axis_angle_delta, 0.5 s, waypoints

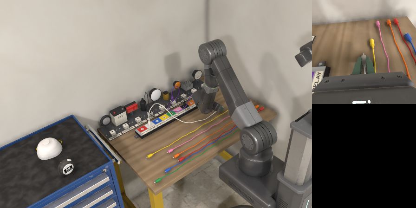R 516 -237 22, 0 -73 -69, -100 0 0, 13. Base. Camera -547 873 1205, 68 -42 -59, -58 -81 -9

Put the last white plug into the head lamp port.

position: -0.1 5.2 13.4; rotation: 0.82 -0.12 -0.56 23.9; gripper: 0.0
base: 0.0 0.0 0.0
